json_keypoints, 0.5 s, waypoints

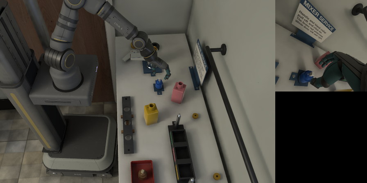R 508 43 105, 0 0 -100, 93 -38 0, 46, tips 13 10 104, 17 68 105, 3 68 105. Base. Camera 428 -743 1007, -2 60 -80, 100 4 0
{"arm": {"points": [508.6, 43.1, 225.5, 477.7, 55.7, 105.6, 538.5, 30.7, 105.3], "thumb": [12.8, 10.0, 104.1], "index": [17.4, 68.2, 105.3], "middle": [3.0, 68.4, 105.5]}, "base": [0.0, 0.0, 0.000]}

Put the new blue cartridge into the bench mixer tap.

{"arm": {"points": [508.2, 42.4, 201.5, 482.9, 52.6, 81.6, 532.4, 32.3, 81.3], "thumb": [13.3, 22.2, 103.1], "index": [17.4, 60.9, 104.8], "middle": [3.0, 64.2, 105.0]}, "base": [-0.1, -0.1, 0.000]}
